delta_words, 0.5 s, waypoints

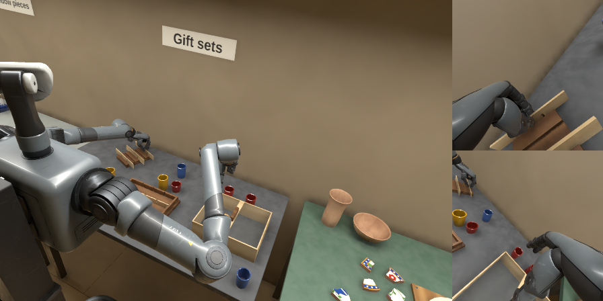R 66 647 827, -1 100 -1, 20 1 98, 96, tips 17 -13 122, 29 106 123, 6 107 125, -13 41 67. L -391 868 1310, 8 99 10, -71 13 -70, 0, tips 16 -39 122, 24 -53 124, 6 -53 124, -13 -40 63. Base. Camera 1737, 6 53 85, 99 -12 0

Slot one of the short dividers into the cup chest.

R away 1t500500500i500500500m500500500r500500501 L right 10 up 70 near 30 ccw 1t505468483i498519491m500516491r500500496 B500500500
